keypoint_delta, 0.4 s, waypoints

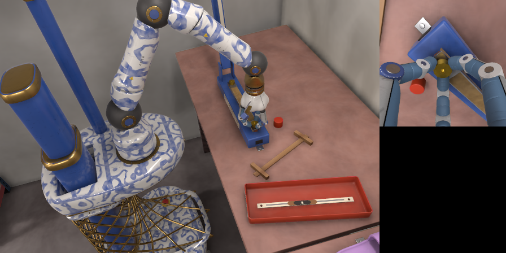R 112 803 779, 0 100 0, -53 0 85, 18, tips 0 -17 145, 15 8 146, -14 9 146. Camera 1662, -10 71 70, 99 15 0

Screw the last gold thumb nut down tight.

R500499500490500511509500487t500522486i471484478m528482479
